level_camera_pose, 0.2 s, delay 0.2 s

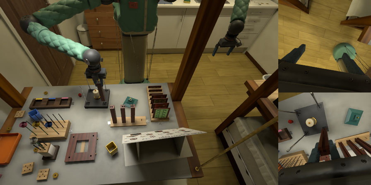R -230 690 619, 0 100 0, 100 0 2, 26. L 649 653 927, 0 100 0, -99 0 -13, 110. Base. Camera 937, 3 78 63, 100 -3 0
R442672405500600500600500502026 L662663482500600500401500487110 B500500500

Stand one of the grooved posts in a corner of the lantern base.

R442687405500600500600500502010
